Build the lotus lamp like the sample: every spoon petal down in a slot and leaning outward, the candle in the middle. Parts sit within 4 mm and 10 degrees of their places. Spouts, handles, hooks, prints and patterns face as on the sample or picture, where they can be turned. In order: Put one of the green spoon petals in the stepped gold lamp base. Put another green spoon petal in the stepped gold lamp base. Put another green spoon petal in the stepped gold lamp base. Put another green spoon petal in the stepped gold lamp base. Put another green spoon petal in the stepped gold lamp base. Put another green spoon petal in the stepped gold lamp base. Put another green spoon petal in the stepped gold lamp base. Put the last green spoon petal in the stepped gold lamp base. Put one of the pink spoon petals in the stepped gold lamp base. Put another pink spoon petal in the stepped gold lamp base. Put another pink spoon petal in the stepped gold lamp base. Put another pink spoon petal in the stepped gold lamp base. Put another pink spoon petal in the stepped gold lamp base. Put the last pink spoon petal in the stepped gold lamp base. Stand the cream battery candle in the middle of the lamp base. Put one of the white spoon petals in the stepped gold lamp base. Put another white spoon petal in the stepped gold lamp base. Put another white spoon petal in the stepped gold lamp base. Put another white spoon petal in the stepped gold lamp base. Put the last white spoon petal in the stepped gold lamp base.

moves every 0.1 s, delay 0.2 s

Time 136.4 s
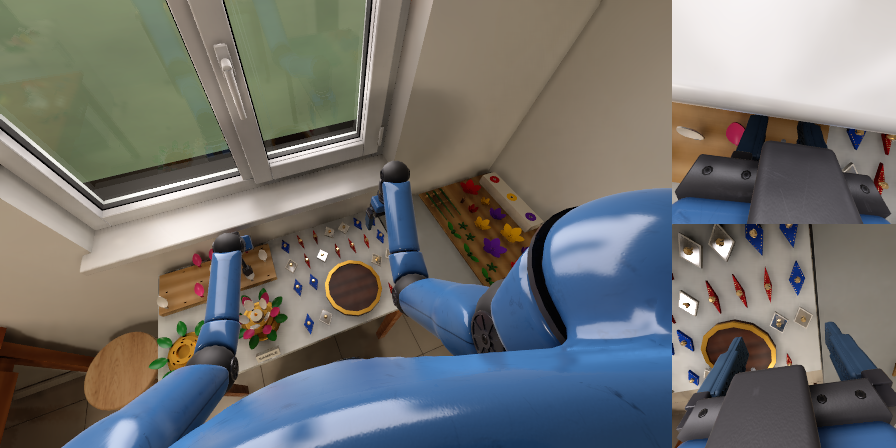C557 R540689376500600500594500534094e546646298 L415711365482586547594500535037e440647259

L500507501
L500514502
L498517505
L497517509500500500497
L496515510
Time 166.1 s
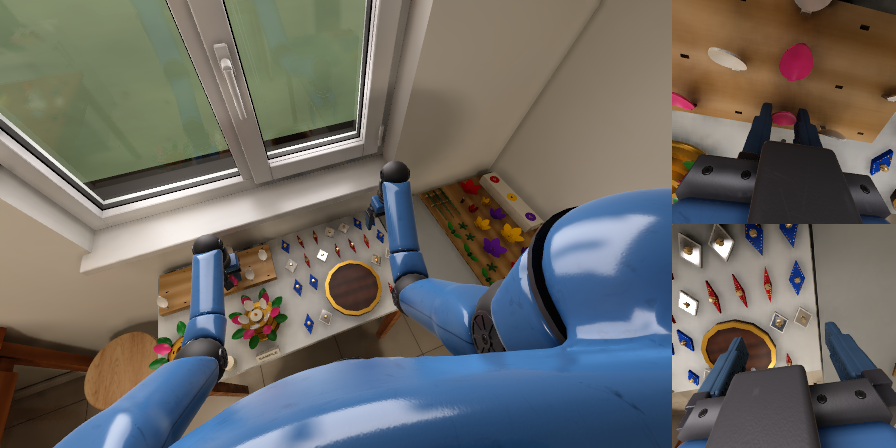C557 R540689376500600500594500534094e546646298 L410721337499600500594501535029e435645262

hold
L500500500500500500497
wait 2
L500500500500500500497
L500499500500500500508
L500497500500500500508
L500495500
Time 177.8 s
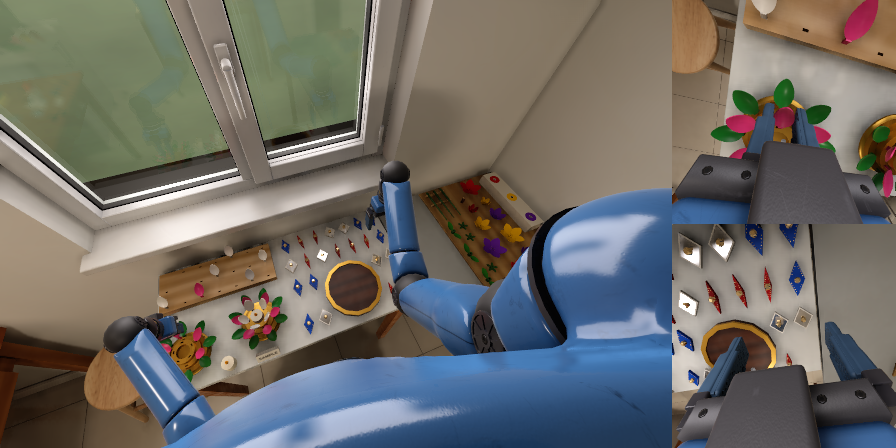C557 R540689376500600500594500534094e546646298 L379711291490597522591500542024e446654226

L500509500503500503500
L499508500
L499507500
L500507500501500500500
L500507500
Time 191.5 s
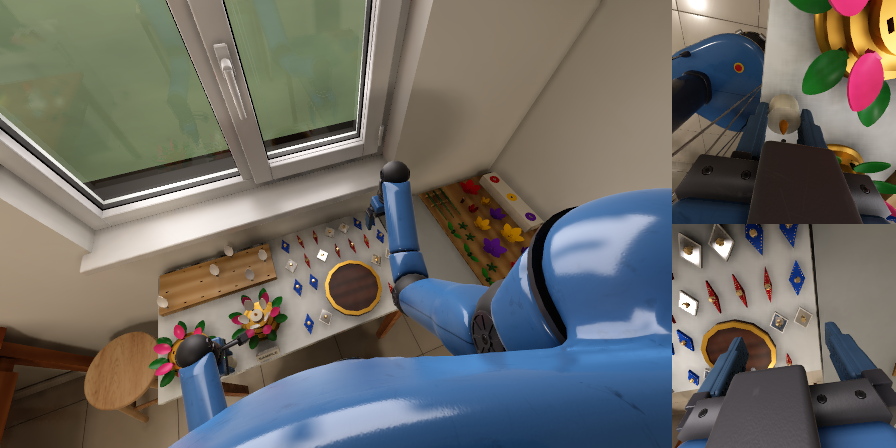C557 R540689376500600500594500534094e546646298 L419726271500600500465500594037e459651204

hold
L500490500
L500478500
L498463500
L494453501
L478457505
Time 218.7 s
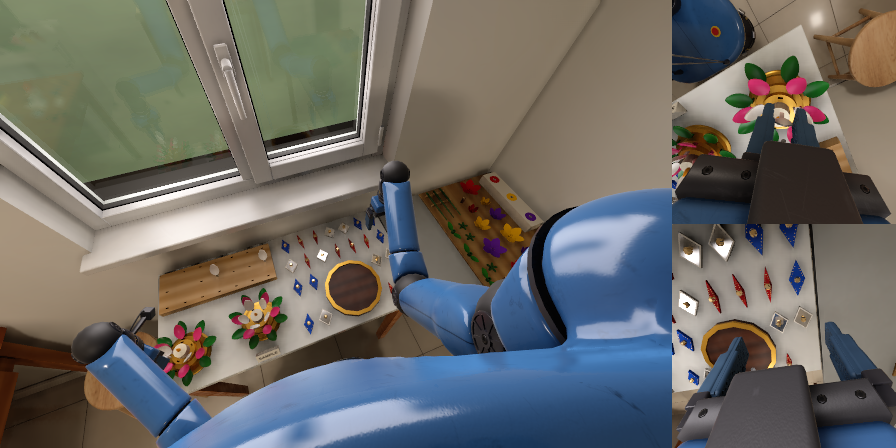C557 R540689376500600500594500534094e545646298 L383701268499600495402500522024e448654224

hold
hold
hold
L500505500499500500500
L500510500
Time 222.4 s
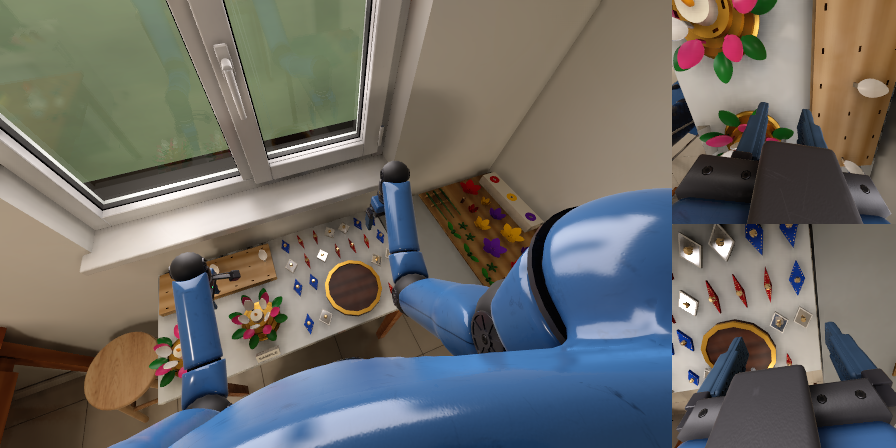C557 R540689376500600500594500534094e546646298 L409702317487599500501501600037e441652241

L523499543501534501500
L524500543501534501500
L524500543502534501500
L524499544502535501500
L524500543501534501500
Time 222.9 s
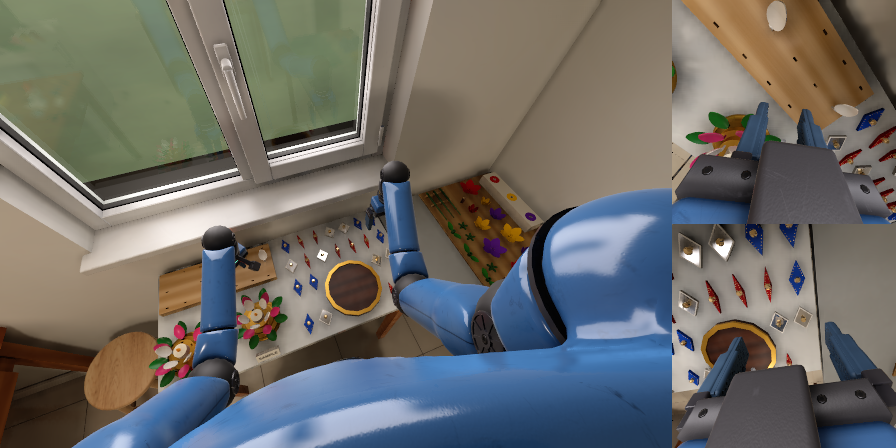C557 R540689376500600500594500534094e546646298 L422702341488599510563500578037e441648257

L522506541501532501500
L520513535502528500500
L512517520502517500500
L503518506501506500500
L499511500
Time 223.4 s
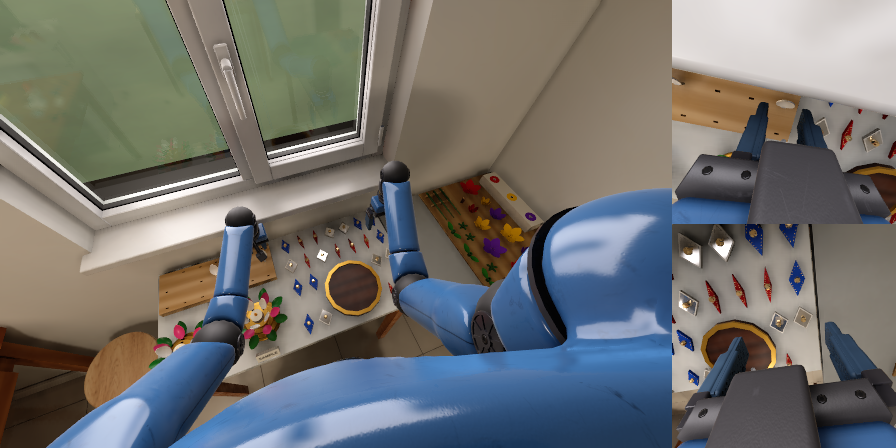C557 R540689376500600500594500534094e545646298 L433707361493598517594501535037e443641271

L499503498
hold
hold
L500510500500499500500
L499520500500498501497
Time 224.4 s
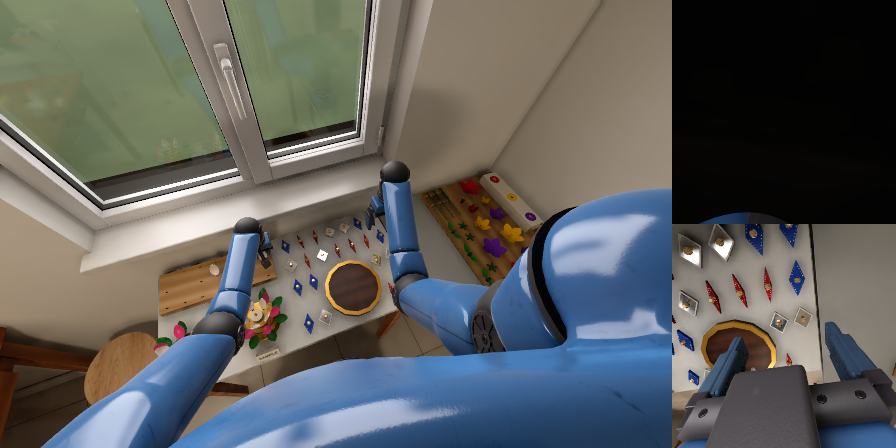C557 R540689376500600500594500534094e546646298 L432720361492598517593501537031e443640274

L500499500
L500499500500500500497
hold
L500500500500500500497
hold
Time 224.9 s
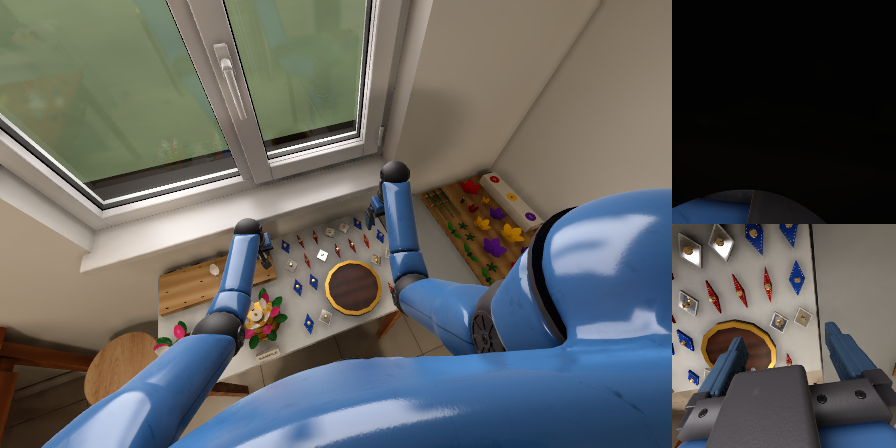C557 R540689376500600500594500534094e546646298 L432720361492598517593501537026e443640274

hold
hold
L500500500500500500497
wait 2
L500497500
L500494500
L500491500
L500486500
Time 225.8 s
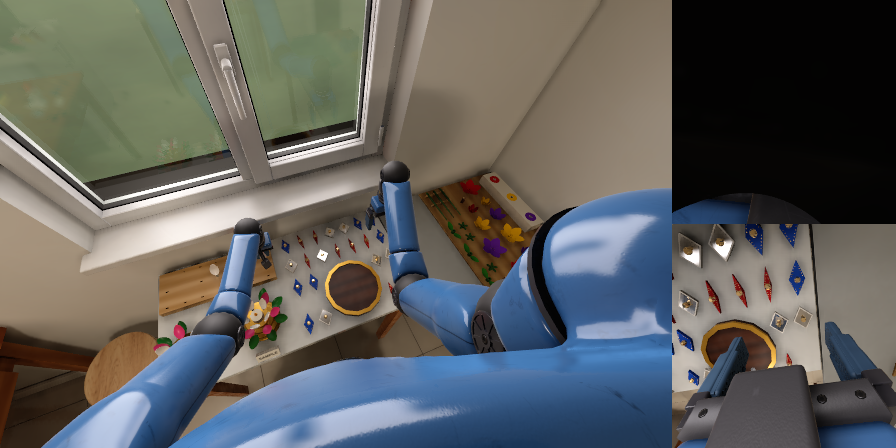C557 R540689376500600500594500534094e546646298 L432718361492598517593501537024e443640273

L499475499500501500500
L497465495500503500500
L490465481500509500500
L482471466501515500500
L476484455501520500500
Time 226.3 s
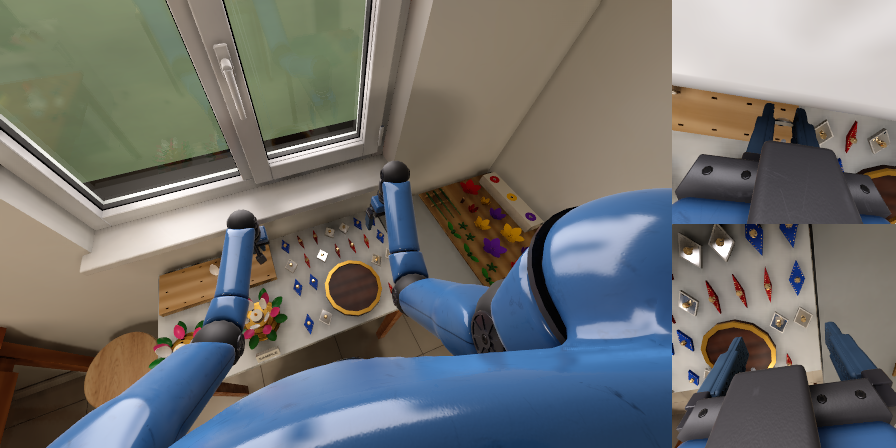C557 R540689376500600500594500534094e545646298 L431706359493598518594501533024e443642270

L474495450501523500500
L473500448501524500500
L472501447500524500500
L473501448500524500500
L473501448501524500500
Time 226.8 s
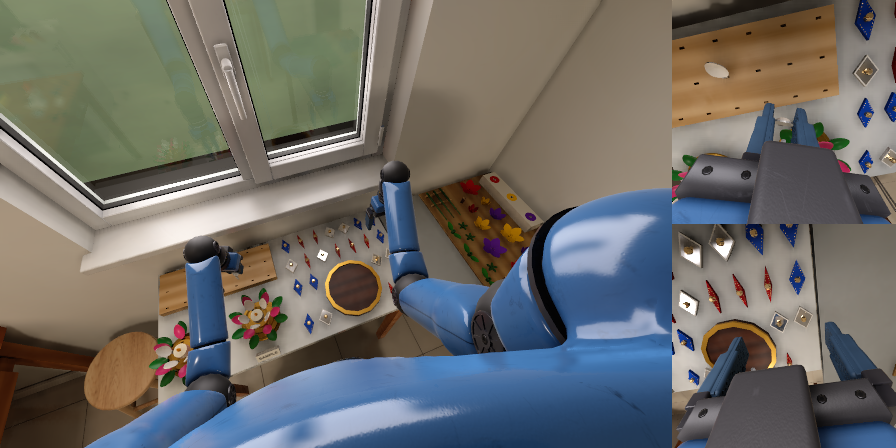C557 R540689376500600500594500534094e546646298 L418700333501598522600500493024e441651247

L473501447501524500500
L473500447501524500500
L473500448500524500500
L473502449500524500500
L477507454500521500500
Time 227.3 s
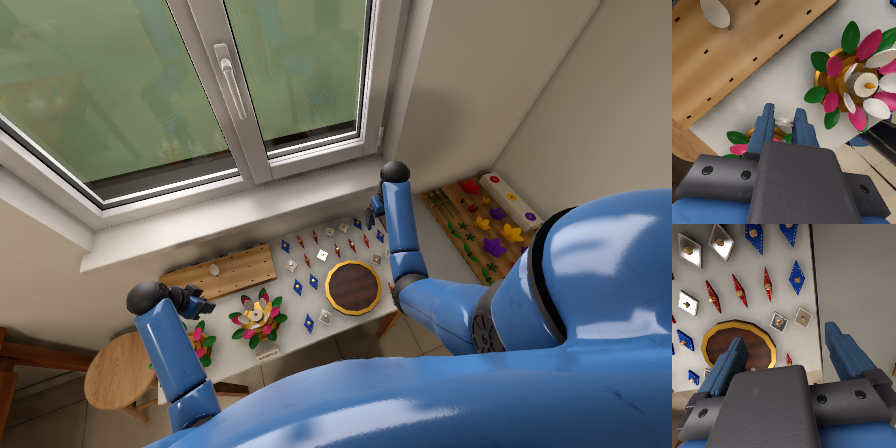C557 R540689376500600500594500534094e546646298 L402700301513597520584500445024e444654228

L482511463500516500500
L489514480499509500500
L496514493499503500500
L499508499
hold
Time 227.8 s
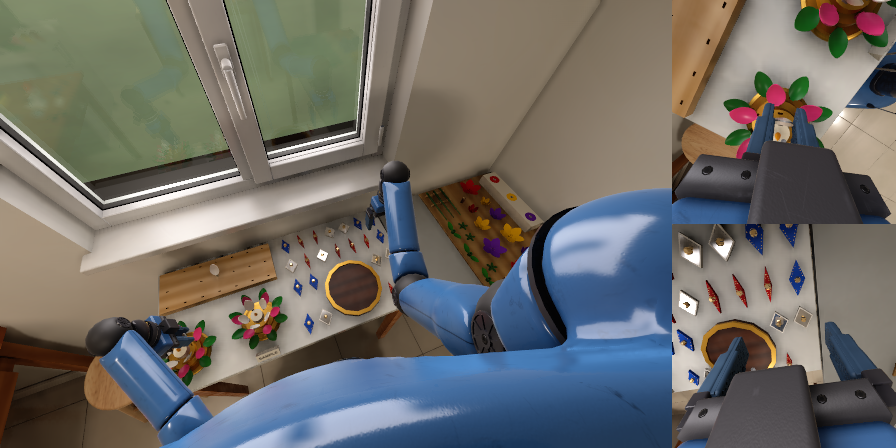C557 R540689376500600500594500534094e546646298 L394705286518597517567500426024e445654226

hold
L500500500
L500501500
L500504500500499500500
L500507500500498500500
L500509500
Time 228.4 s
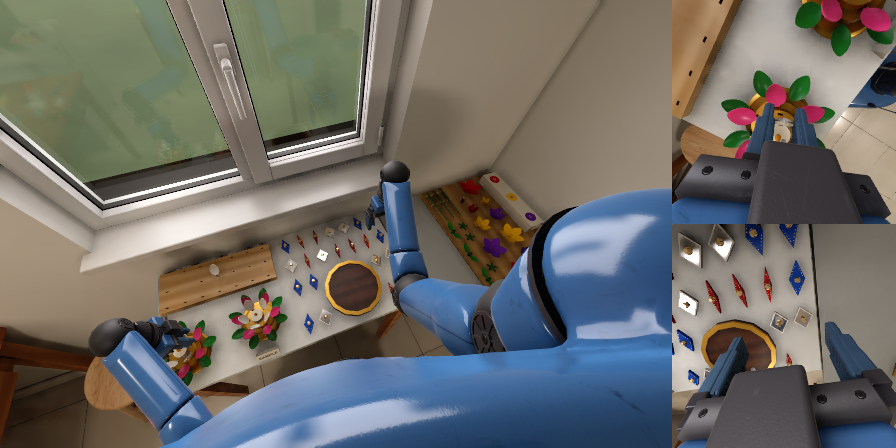C557 R540689376500600500594500534094e546646298 L394706286518597517568500426024e445654226

L500509500501499501500
L500508500
L500507500
L500506500
L500505500
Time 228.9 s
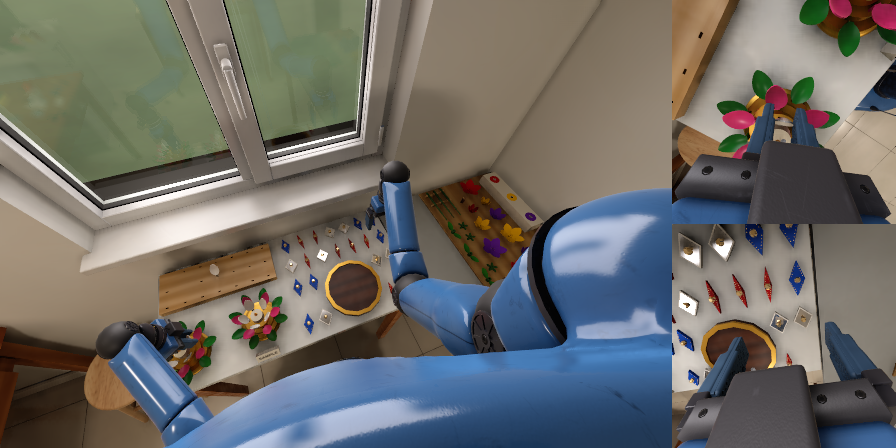C557 R540689376500600500594500534094e546646298 L394711286517597518569501428024e446654225

L500503500
hold
hold
hold
L500500500500500500513
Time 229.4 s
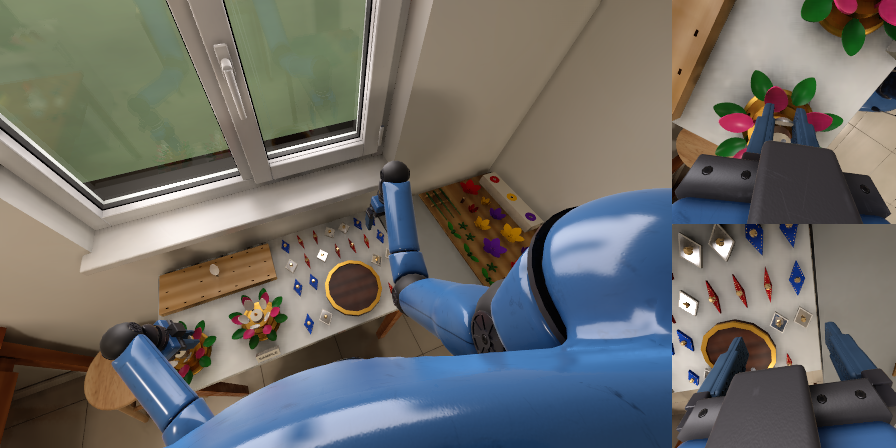C557 R540689376500600500594500534094e546646298 L394713286517597518569501428024e446654225

hold
hold
hold
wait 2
L500495499
L500487499
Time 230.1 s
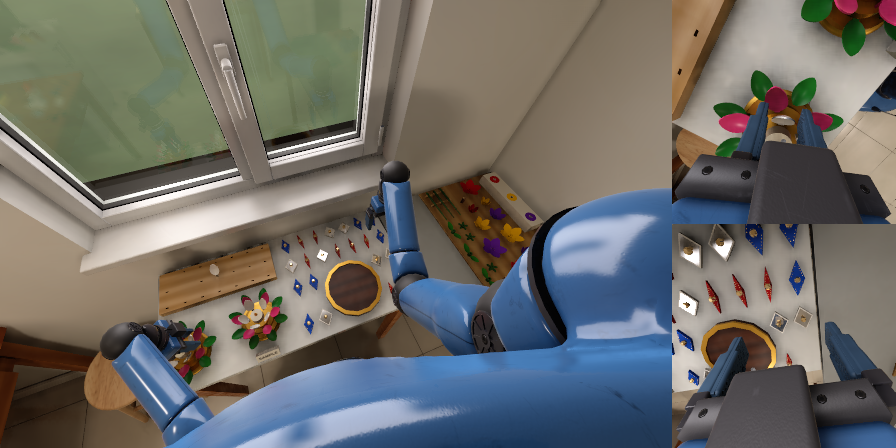C557 R540689376500600500594500534094e546646298 L394713286517597518569501428037e446654225

L500476505499497500500
L500466514499492500500
L499468528499485500500
L499480544499476500500
L499491554499471500500
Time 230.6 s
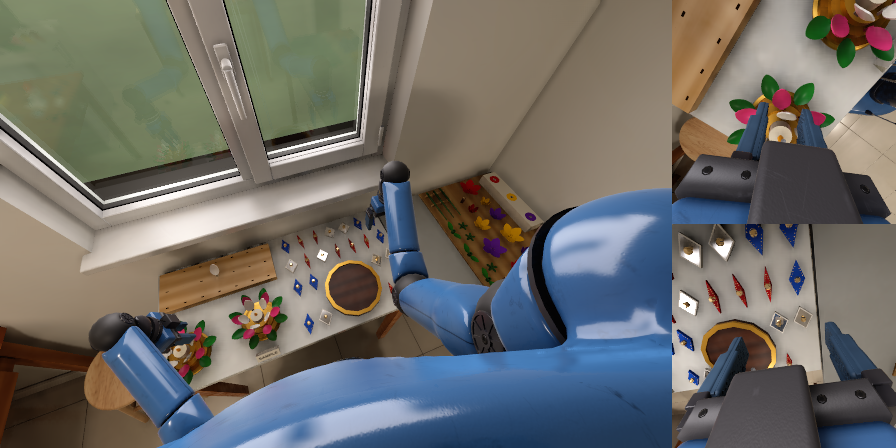C557 R540689376500600500594500534094e545646298 L393700292514597519578501437037e443654228

L498497557499469500500
L498499558499468500500
L498500558498468500500
L498501557498468500500
L499502556499468500500
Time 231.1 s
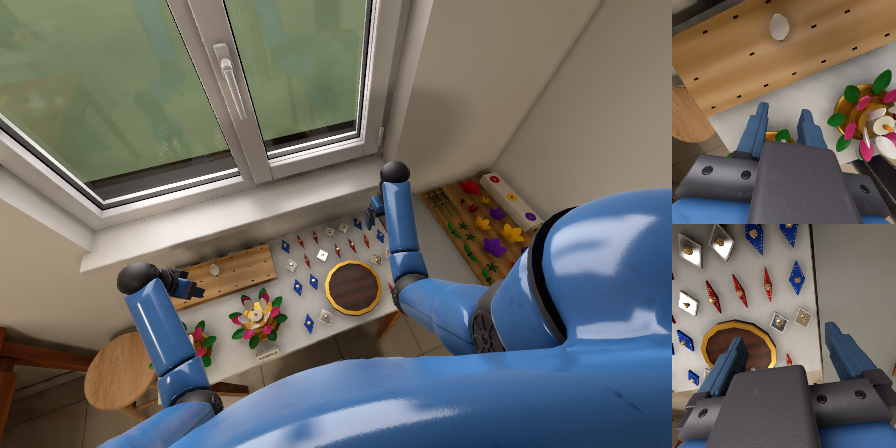C557 R540689376500600500594500534094e546646298 L392698323502598520600500491037e434651245

L499510548500473500500
L499523534500480500500
L499528517500489500500
L499524506500496500500
L499516500
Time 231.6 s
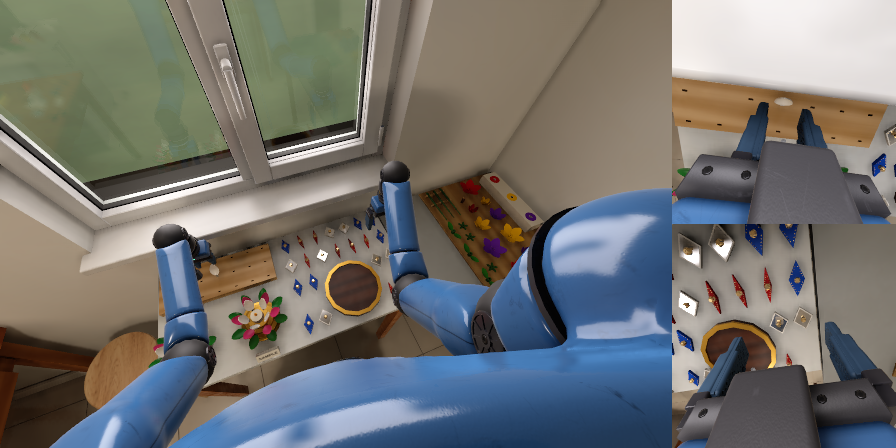C557 R540689376500600500594500534094e546646298 L392706345494598517594500534037e429644263

L500507498
hold
hold
hold
L500510500
L500519500501499501497
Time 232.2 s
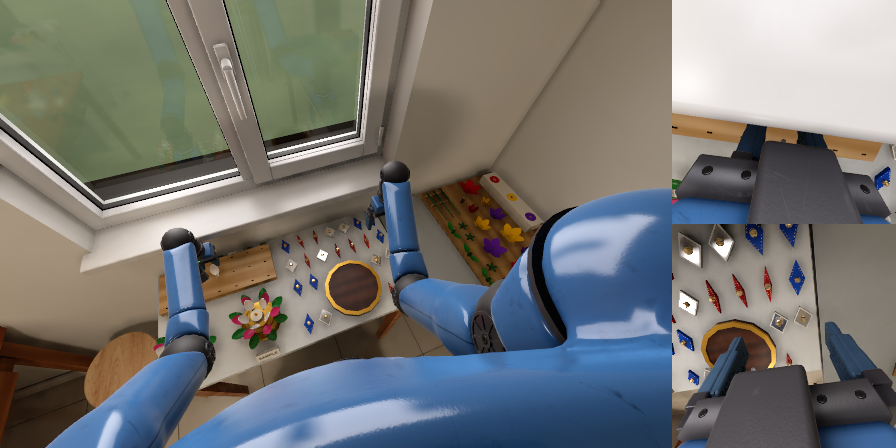C557 R540689376500600500594500534094e546646298 L392710346493598517594500534037e429644264

L500521499
L500518499
L500510500
L500503500500500500497
hold
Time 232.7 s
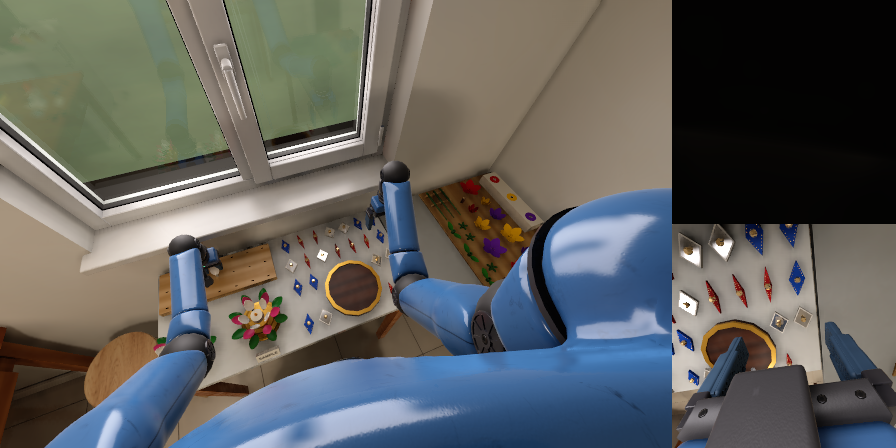C557 R540689376500600500594500534094e546646298 L392719346493598518594501535034e428643264

L500499500500500500497
hold
L500499500500500500497
hold
L500500500501500500497
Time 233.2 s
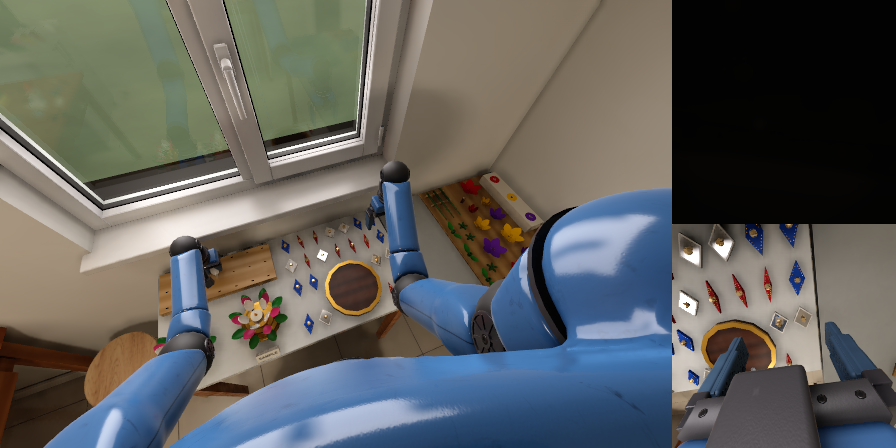C557 R540689376500600500594500534094e546646298 L392720346493598518594501535029e428643265

hold
L500500500500500500500
L500500500500500500497
hold
L500499500
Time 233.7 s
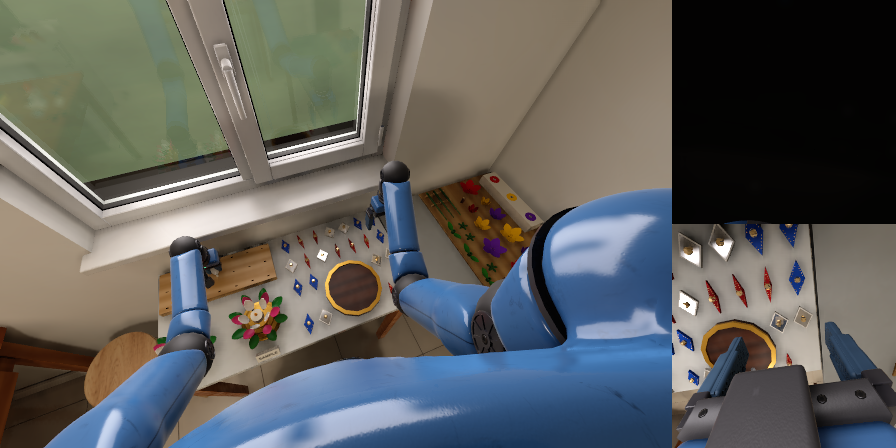C557 R540689376500600500594500534094e546646298 L392720346493598518594501535024e428643265

L500497500
L500494500
L500491500
L500487498
L498482486
L494480472500499500500
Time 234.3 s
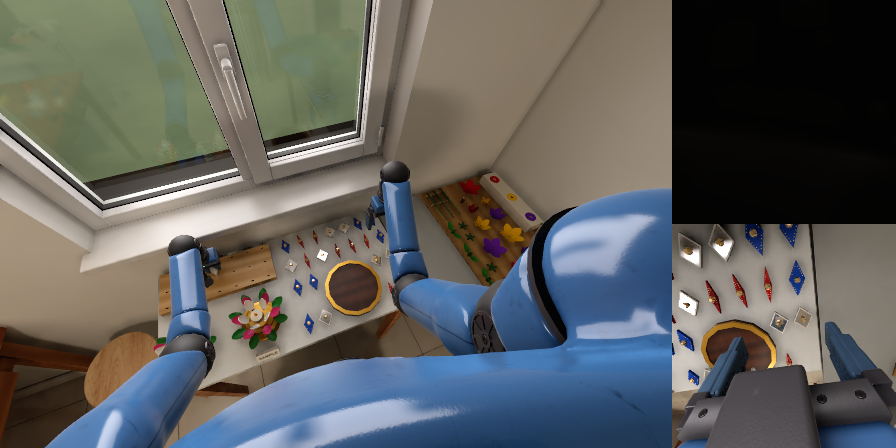C557 R540689376500600500594500534094e546646298 L392717346493598518594501535024e429643264

L491483457501499500500
L489487445501499500500
L489490439501498500500
L489491439501498500500
L489492440501499500500
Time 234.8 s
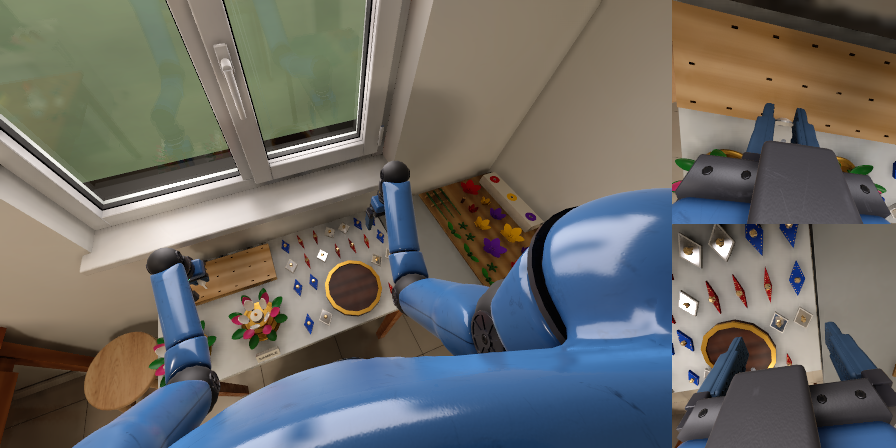C557 R540689376500600500594500534094e546646298 L387707325492598520593500537024e435652243

L489492441501499501500
L490494446501498501500
L491497453
L494504471
L498510489500500500500
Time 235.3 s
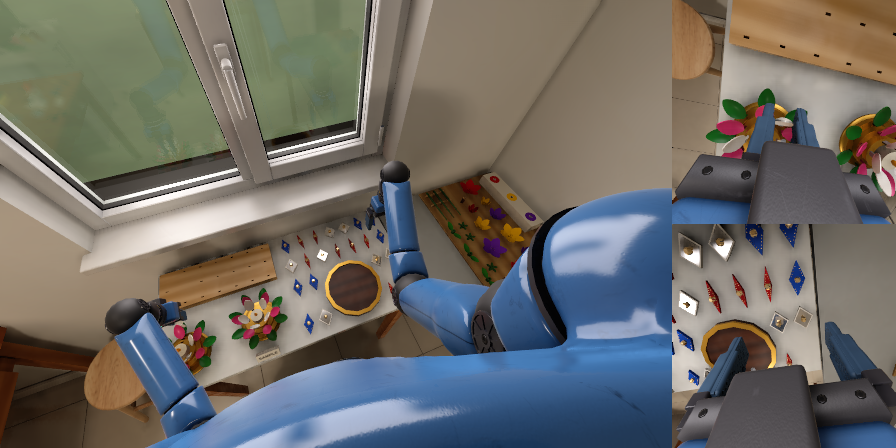C557 R540689376500600500594500534094e546646298 L382703296491597522592499540024e444654227

L499508497
hold
L500501500
hold
hold
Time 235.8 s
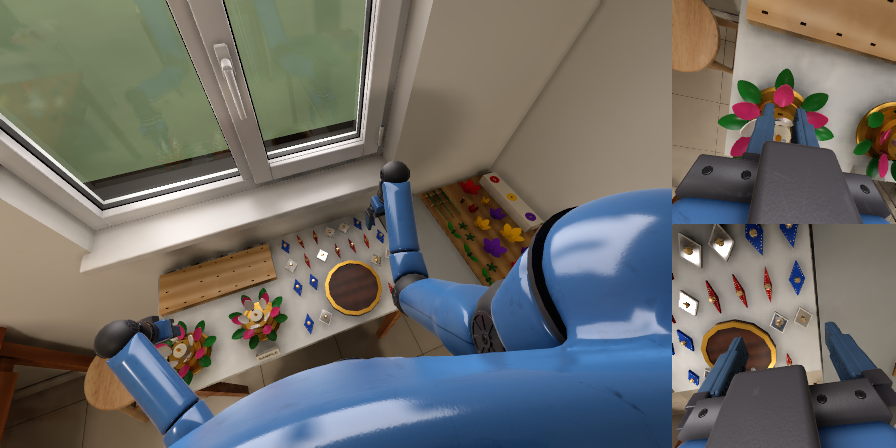C557 R540689376500600500594500534094e546646298 L381706288491597523592499540024e448654224

L500503500500498501500
L500507500500497501500
L500509500500497501500
L500509500
L500508500
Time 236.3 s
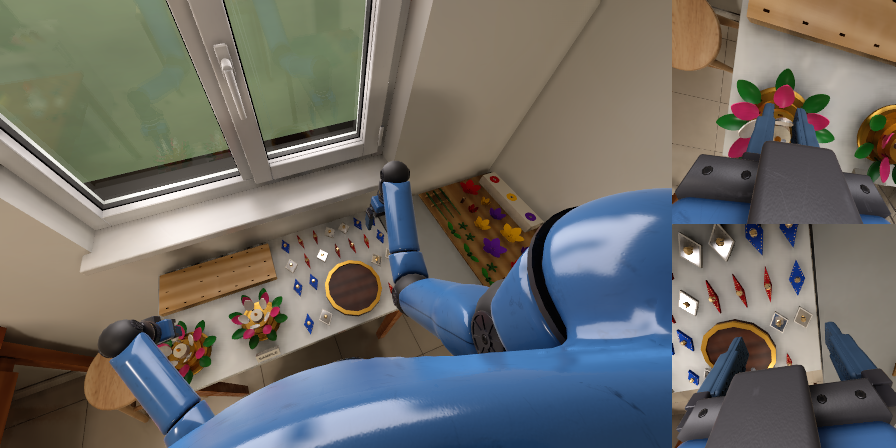C557 R540689376500600500594500534094e546646298 L381708288489597522591500542024e448654224

L500507500
L500507500
L500506500
hold
hold
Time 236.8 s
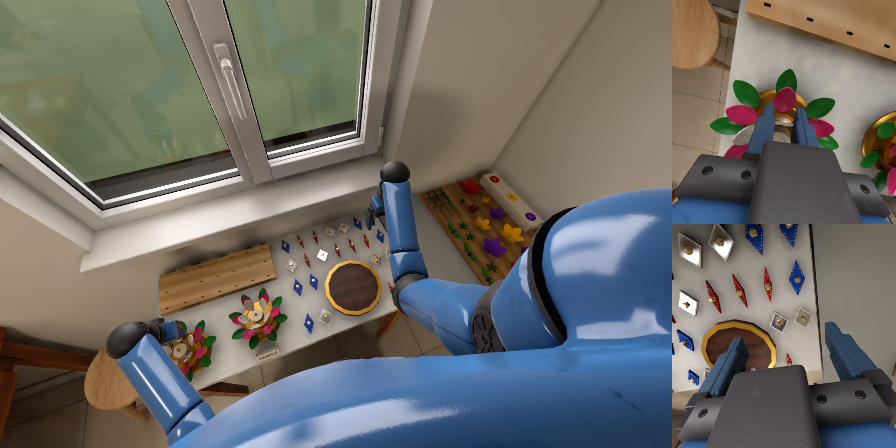C557 R540689376500600500594500534094e546646298 L381712288489597522590501543024e448654224

hold
L500500499500500500513
hold
hold
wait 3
L500495499
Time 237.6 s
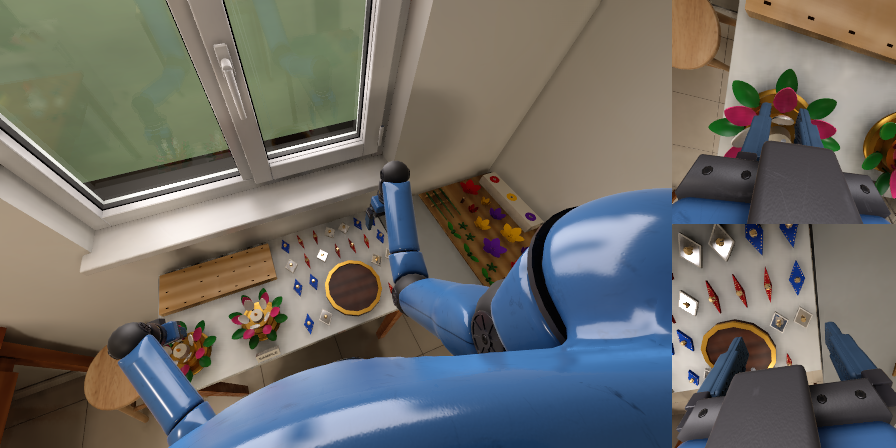C557 R540689376500600500594500534094e546646298 L381713288489597522590501543037e448654224

L499486497499500500500
L497473490496500498500
L494461480492500496500
L492454472489500495540
L491453468488500494540
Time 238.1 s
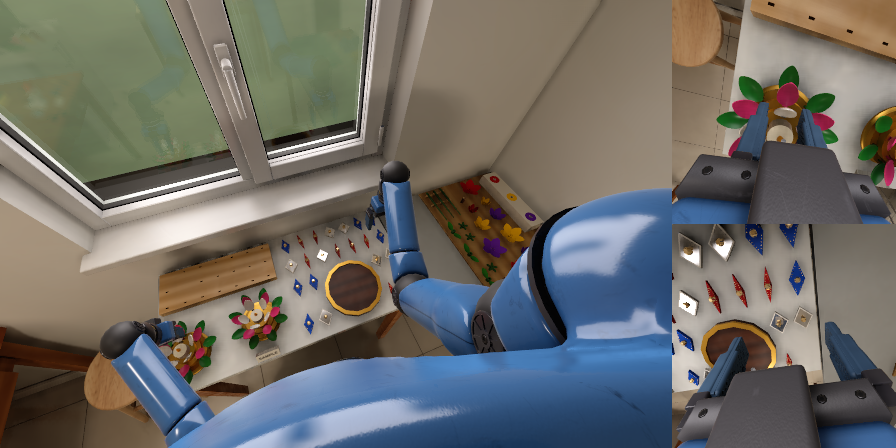C557 R540689376500600500594500534094e546646298 L380705285491598518590501543037e447654225

L492462471490500495540
L494478480494500498540
L497490489497500500540
L499496496498499500537
hold
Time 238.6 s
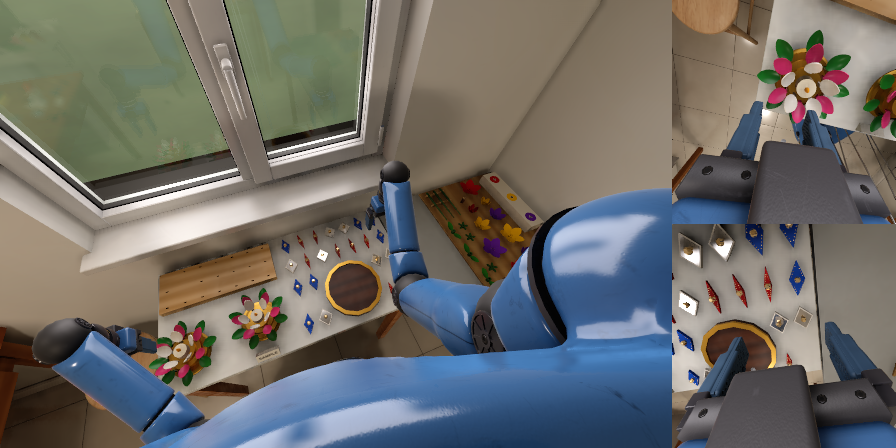C557 R540689376500600500594500534094e546646298 L376686271497600503590501543064e441654229

L500500500
hold
hold
hold
hold
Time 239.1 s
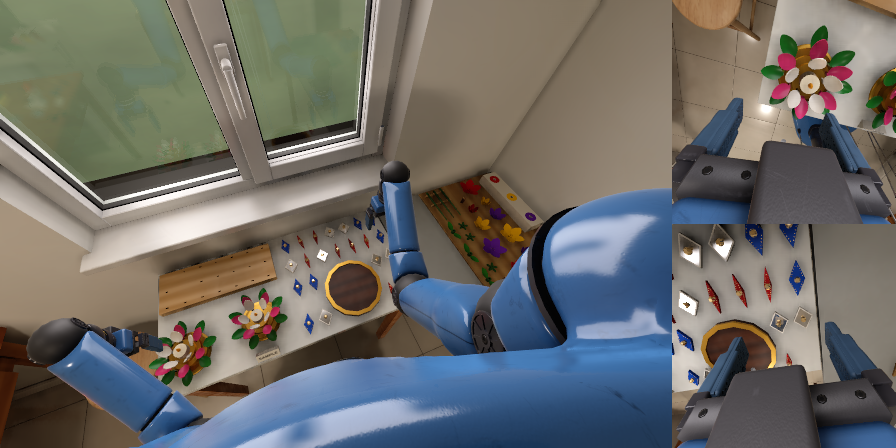C557 R540689376500600500594500534094e546646298 L376685271497600501590502544094e441654229

hold
hold
hold
hold
hold
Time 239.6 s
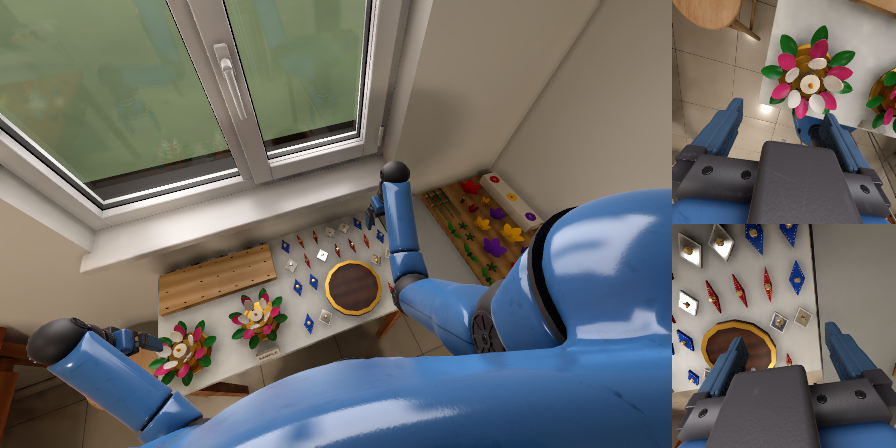C557 R540689376500600500594500534094e546646298 L376685271497600501590502544094e440654229

done
